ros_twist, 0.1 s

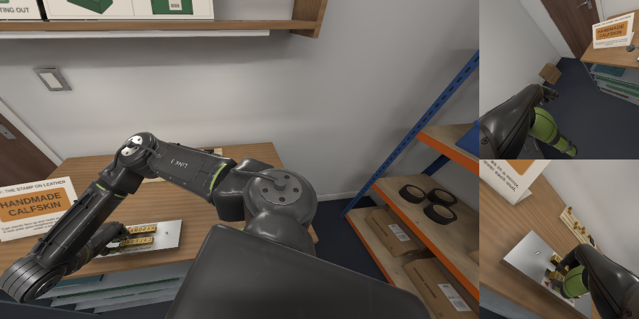R 478 -135 44, -12 -17 -98, 46 -88 9, 6, tips 15 32 124, 16 60 126, 7 45 63, -10 43 56, -22 42 51. L 351 353 384, 0 0 -100, -100 0 0, 96, tips 15 12 123, 21 -106 124, 4 -106 125, -13 -107 122, -28 -104 102. Base. Head -70 42. Camera 51 -76 595, 25 -70 -67, -94 -34 0

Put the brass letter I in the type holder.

right_twist: {linear: {x: -0.001, y: -0.022, z: -0.011}, angular: {x: 0.19, y: 0.15, z: 0.00}}
right_gripper: {position: 0.000}
right_thumb: {thumb_x: 0.000, thumb_y: 0.000, thumb_z: 0.000}
right_index: {index_x: 0.000, index_y: 0.000, index_z: 0.000}
right_middle: {middle_x: 0.000, middle_y: 0.000, middle_z: 0.000}
right_ring: {ring_x: 0.000, ring_y: 0.000, ring_z: 0.000}
right_little: {little_x: 0.000, little_y: 0.000, little_z: 0.000}
left_twist: {linear: {x: 0.000, y: 0.000, z: 0.000}, angular: {x: 0.00, y: 0.00, z: 0.00}}
left_gripper: {position: 0.096}
left_thumb: {thumb_x: 0.000, thumb_y: 0.000, thumb_z: 0.000}
left_index: {index_x: 0.000, index_y: 0.000, index_z: 0.000}
left_middle: {middle_x: 0.000, middle_y: 0.000, middle_z: 0.000}
left_ring: {ring_x: 0.000, ring_y: 0.000, ring_z: 0.000}
left_little: {little_x: 0.000, little_y: 0.000, little_z: 0.000}
cmd_vel: {linear: {x: 0.000, y: 0.000}, angular: {z: 0.00}}
head: {pan: 0.00, tilt: 0.00}
